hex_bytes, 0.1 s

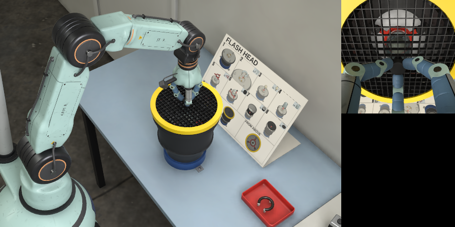R 51 1119 1051, 0 100 -1, -9 1 100, 18, tips 0 -17 146, 15 8 146, -15 9 146. Base. Camera 1408, 0 75 66, 100 0 0

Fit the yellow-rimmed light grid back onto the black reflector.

7FF80381D800800800FA0800800800800800800800800800800800800
